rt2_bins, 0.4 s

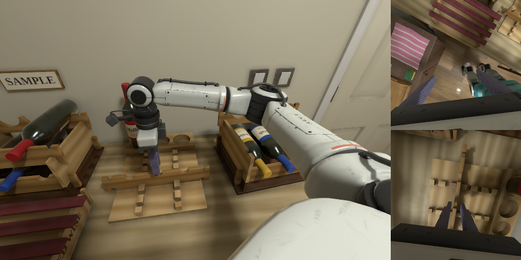R 504 -227 102, 0 0 -100, 82 -57 1, 28. L 320 300 359, 0 0 -100, 0 -100 0, 128. Base. Head -43 34. Camera 135 -60 510, 61 -56 -56, -68 -73 0

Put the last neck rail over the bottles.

0 128 128 110 128 128 128 200 128 128 128 128 128 128 0 128 128 128 128 128
